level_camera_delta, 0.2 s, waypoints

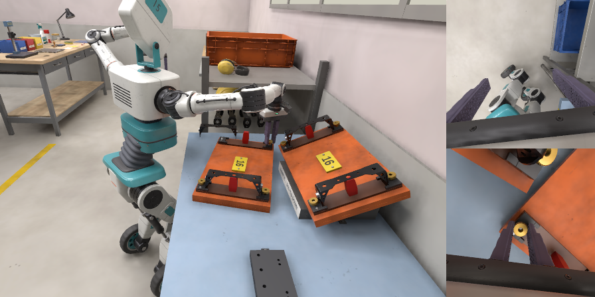R 253 581 1177, 0 100 0, -92 0 -40, 26. L -390 387 1587, 0 100 0, 98 0 21, 128. Base. Camera 1497, 2 47 88, 100 -4 0

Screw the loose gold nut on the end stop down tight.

R500499500500550500474 L500500500 B500500500
